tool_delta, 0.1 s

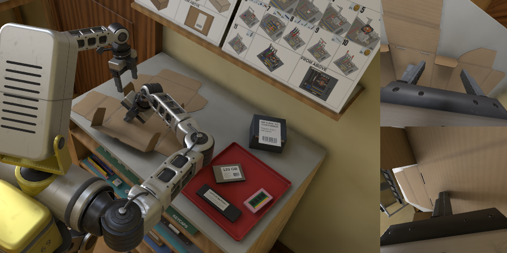R -170 912 898, -47 85 24, 76 53 -38, 0. L -182 842 1023, 10 99 -5, 47 0 88, 86. Base. Camera 929, 5 72 69, 100 -7 0

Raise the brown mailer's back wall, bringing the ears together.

R498504508499499500500 L505499541500501498500 B500500500
